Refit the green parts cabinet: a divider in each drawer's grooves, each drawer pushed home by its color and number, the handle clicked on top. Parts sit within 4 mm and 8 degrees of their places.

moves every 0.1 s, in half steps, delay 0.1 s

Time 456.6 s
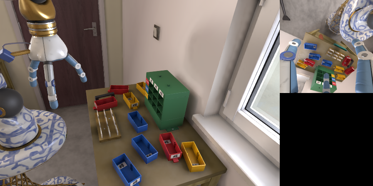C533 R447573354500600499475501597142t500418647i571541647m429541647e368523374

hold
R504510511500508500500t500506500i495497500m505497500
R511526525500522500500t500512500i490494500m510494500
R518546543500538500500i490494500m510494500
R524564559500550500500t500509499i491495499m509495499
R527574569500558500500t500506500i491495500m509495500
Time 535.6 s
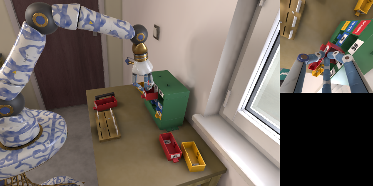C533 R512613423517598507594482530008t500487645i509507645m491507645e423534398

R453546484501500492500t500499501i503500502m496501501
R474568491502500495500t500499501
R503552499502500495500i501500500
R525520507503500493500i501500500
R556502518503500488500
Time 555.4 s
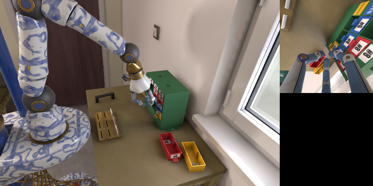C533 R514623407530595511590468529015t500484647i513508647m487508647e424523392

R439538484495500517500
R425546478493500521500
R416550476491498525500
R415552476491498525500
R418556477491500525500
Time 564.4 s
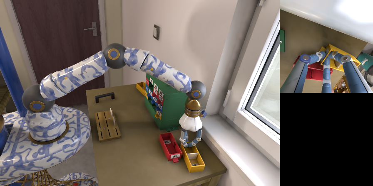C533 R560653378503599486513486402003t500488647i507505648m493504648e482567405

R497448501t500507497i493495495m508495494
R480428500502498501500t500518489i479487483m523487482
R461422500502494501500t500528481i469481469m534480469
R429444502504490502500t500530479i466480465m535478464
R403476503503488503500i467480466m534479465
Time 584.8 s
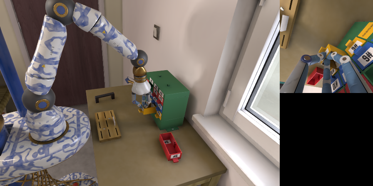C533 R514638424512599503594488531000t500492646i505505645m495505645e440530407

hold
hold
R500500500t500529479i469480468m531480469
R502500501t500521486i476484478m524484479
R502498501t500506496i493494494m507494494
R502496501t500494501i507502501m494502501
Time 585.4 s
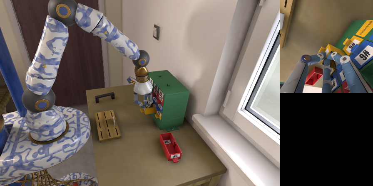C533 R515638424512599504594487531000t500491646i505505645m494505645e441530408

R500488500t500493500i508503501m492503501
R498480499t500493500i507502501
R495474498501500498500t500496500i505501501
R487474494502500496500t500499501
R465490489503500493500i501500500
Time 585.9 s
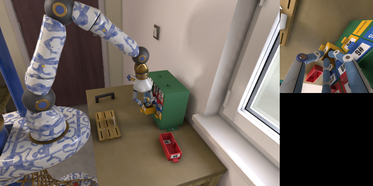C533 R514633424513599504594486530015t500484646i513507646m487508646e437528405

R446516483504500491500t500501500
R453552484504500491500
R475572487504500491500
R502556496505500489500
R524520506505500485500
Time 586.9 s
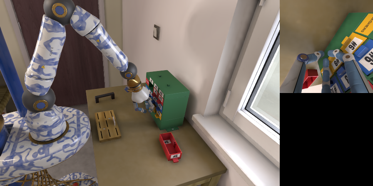C533 R520645425540590514586457528014t500485646i513505646m486507647e440529404

R505498502502500496500i499504501
Ri500506501m502502500
Ri500507501
R500500500t500498500i502509501m500504500
R485496495i502510502
R465490489499500502500i502511502m500504500
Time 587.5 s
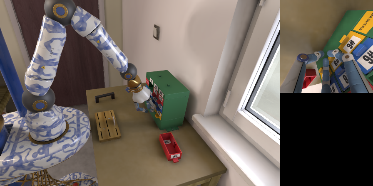C533 R520645425542590514585455528016t500483646i513508646m486508647e439528403

R438488482498500510500i502508501
R420490478495500517500i501498500m499499500
R412492477491500525500i500495499
R409494478488500532500
R407494477489500535500i500497499
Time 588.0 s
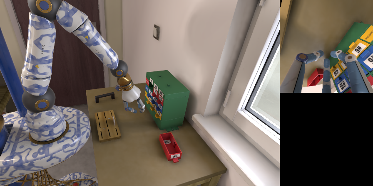C533 R500642420527596510591471530019t500483646i515510647m486509647e427524399

R407496477489500535500
R409502478489500535500i500499500
R419512480489500530500
R447530486493500521500
R476544494
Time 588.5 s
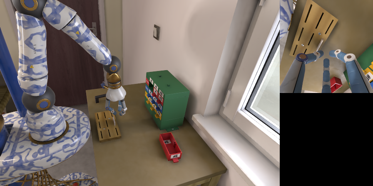C533 R478645415503600502595497531018t500483646i515509647m485509647e423523396

R495542498
R498530499499500502500
R498516499
R500508500
hold
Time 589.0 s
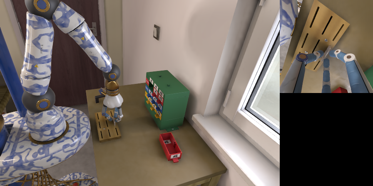C533 R477652415501600501595499531018t500483646i515509647m485509647e429525400

hold
hold
R502502501t500505500i496498500m505497500
R502504501498498499500
Ri496497500
Rt500505500i495497500m505497499
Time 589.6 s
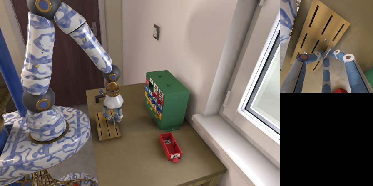C533 R478653415501600501595499532011t500487646i512507647m489507647e429525401

Rt500505500m505497500
R500496500t500503500i495497500m505497500
R500478500t500499500i495497500m500499500
R501456498t500501499i496497499m502498499
R510434493500492500500t500509496i493495495m509494495
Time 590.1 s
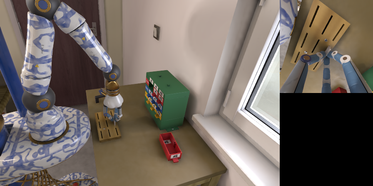C533 R478648415501600501595499532004t500488647i507505648m492505648e426524398

R526426485500482500500t500515493i488492491m516490490
R558448468499464497500t500518490i483489487m520488486
R584478452498446495500i483489487m518488486
R598496445498436495500
R598500445496434494500t500516491i482489487
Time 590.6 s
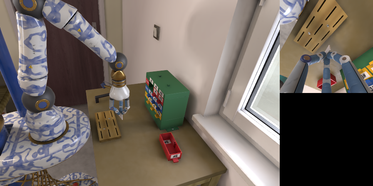C533 R494637405503600501577497564000t500491646i506504646m495504646e428524396

R597500442496434494500m517488487
R597502442494434493500m518488486
R599502443495434491500e566528505
R599500443495434491500e567530497
R599500443494434493500
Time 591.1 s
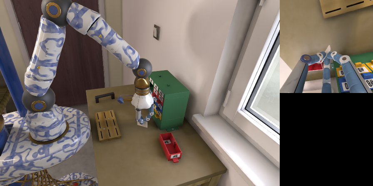C533 R519637390508600500527498596000t500491647i506504646m495504646e446531398

R597502444492436492500
R590506450492440492500
R578510456494446493500
R550520472495466496500
R523528486497484497500
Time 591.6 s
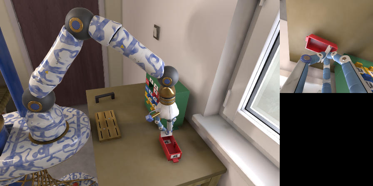C533 R539639378511599499481503598000t500491647i506504646m495504646e461540392

R507522499
hold
R500502500
hold
hold
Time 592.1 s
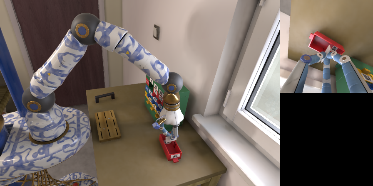C533 R541643378512599499477504597000t500491647i506504646m495504646e463541391

R500504500502502501500
R498508499506504501500
R498510499
R498510499
R497508501
R496508498499500502500
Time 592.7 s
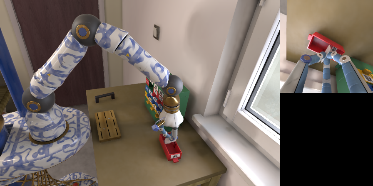C533 R541645378512599501479501598000t500491647i506504646m495504646e463542390

R500512500498500510500
R506518501496500518500
R508530501500500520500
R506536501509500515500
R503534497519500511500
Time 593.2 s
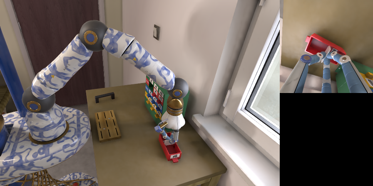C533 R541650378500600501479499598000t500491646i506504646m495504646e471549390

R502526495527500508500
R502514496520500504500
hold
Rt500515492
hold
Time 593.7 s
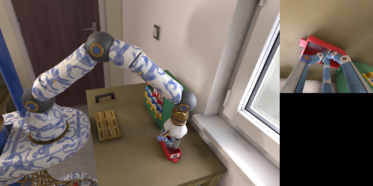C533 R541654377496599515479484597000t500491646i506505646m495505646e474552384

Rt500512494i487491491m514490490
Rt500504498i495497497m505497497
R500502500t500499500i501500500m499500500
Rt500499500i501500500m499500500
R499498502t500498500i501500500m498500500
R499490502t500498499i502500499m498500499
R500480500t500494499i505502499m494503499
R501470498t500493500i506503500m492504500
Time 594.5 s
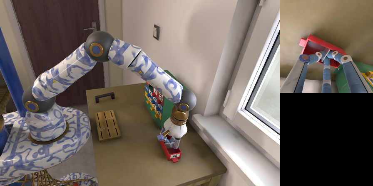C533 R541652378496599515479484597007t500487646i509506646m492506646e473552384

R501466492t500495500m493503500
R507474470498498499500t500499501m496501501
R513490447496498498500i502500500
R515504437496498498500
R514512443496498498500m500499500
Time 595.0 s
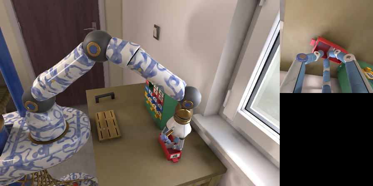C533 R544648367496599513478487597018t500483647i514508647m485509647e474552380

R507514464
R504512486
R501506498
hold
hold
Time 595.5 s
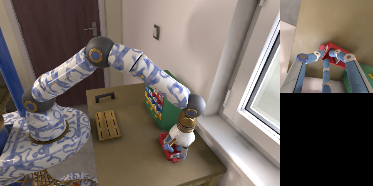C533 R544650363497599512477487597018t500483647i515508647m485509647e475554378

hold
R500512500497500501500t500506500i496498500m505497500
R498522499497498501500
R498520499t500506500i496498500m505497500
R500510500t500506500i495497500m506497500
R500506500t500502500m503498500e503504508
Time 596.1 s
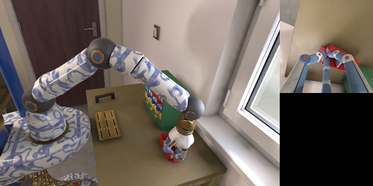C533 R544654363496599511477488597006t500490648i510506647m491506648e476556378

Rt500500499i496497500m500499499
Ri495496500
R500494500t500502499i496497499m501498499
R500474500t500514494i486491490m516490491
R497448501t500525485i474484477m529483478
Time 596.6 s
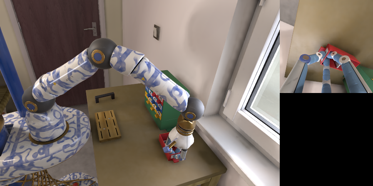C533 R544651363496599511477488597001t500490647i506505647m494505646e476555379

R486426507t500528481i470482471m532481472
R470418518t500524484i474484476m527483476
R444438534498500499500t500526483i471482473m529481473
R420464548496500500500t500528480i469480468m532480468
R407478558496500500500t500529478i468480466m533479466
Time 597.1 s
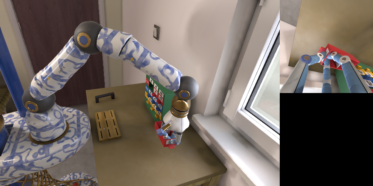C533 R531635371497600509477491597000t500492646i505504646m495505646e463541384

R407480558497504501500
R410480561497512503500t500529479
R416478568495520502500
R426474574494534504500
R432468580496548505500
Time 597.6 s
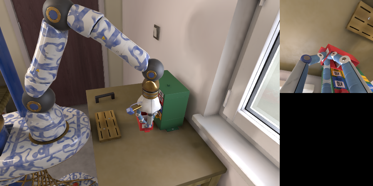C533 R509629389498600505496495600000t500492646i505505646m495505646e441528391

R444466583496562505500
R452466584496570505500
R457466584496572505500
R458466582497572503500
R458464582497572503500
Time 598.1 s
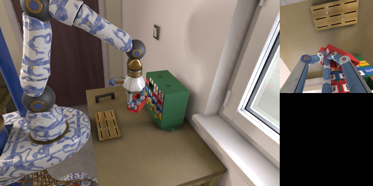C533 R498621409499600502550499586000t500492646i505505646m495505646e426524393

R458464582497572503500
R465466579497570501500
R473470576497566501500
R497480556499544502500
R520490533500522500500
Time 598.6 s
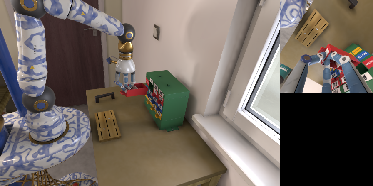C533 R491613428498600500589502546000t500492646i505505646m495505646e422523395

R521496516
R510498507
hold
hold
hold
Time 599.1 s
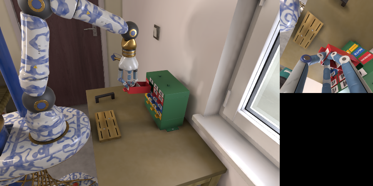C533 R494613430499600500590501543000t500492646i505505646m495505646e425524397

R504500502501502498500
R509502504
R511502505501502498500
R510500502
R510494498502504496500
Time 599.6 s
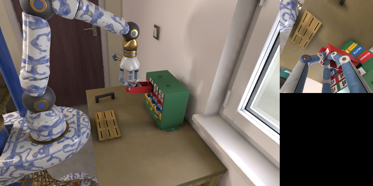C533 R496613431500600500591500541000t500492646i505505646m495505646e426524398

R509492495502506495500
R509500504505510489500
R511514516505514485500
R518524523506514481500
R529524528506512481500
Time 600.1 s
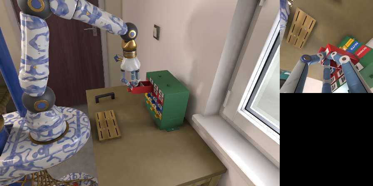C533 R500616434512599504594487531000t500492646i505504646m495505645e424524397

R551516529506508487500
R563508525503502493500
R546502514
R517500505
hold
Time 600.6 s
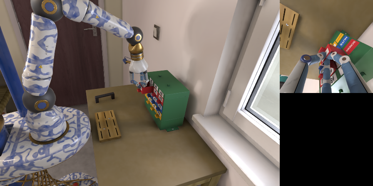C533 R510617439516598505594483529000t500492646i505504646m495505645e431526401

R500500500501500498500m533479467
hold
hold
R500500500499500502500t500523486i474484477m526483477
R502498501t500508496i490494494m510494494
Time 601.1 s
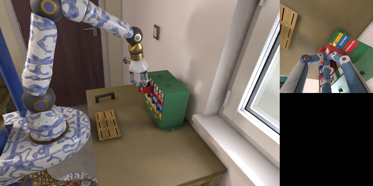C533 R510618439517598505594482529000t500492646i505505646m495505646e431526401

R502498501500500500500t500499500i501500500m499500500
R502494501i501501500m499501500
R500488500t500499499i501501499m499501499
R498480499t500499499i501501499m499501499
R495474498501500498500t500496499i504502499m496501499
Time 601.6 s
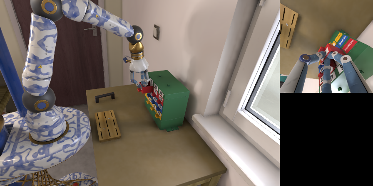C533 R510615439517598506594482529005t500489646i508507646m493507646e431526401

R486474496t500495500i505501500m495501500
R465490489502500496500t500497501m495501501
R449514482502498496500
R455548483502498495500
R476568490
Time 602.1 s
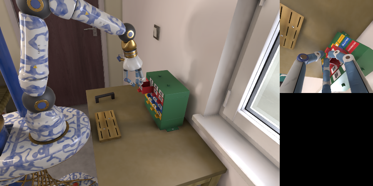C533 R502616436520598507593478530013t500485647i512508646m488508646e422523396

R503552499502500496500
R525520507503500493500
R556502518505500489500
R578500526505500485500
R569502522503500488500i501502501
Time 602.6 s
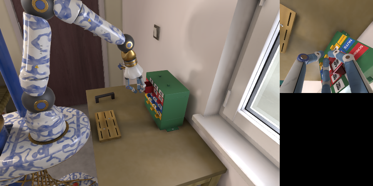C533 R513623439529595510591469529012t500485647i513505646m487506646e429525400

R541500511503500493500
R517500505i501503501m499503501
Ri500504501
Rm499505502
Ri500506502
R500500500t500498500i503508502m497507502
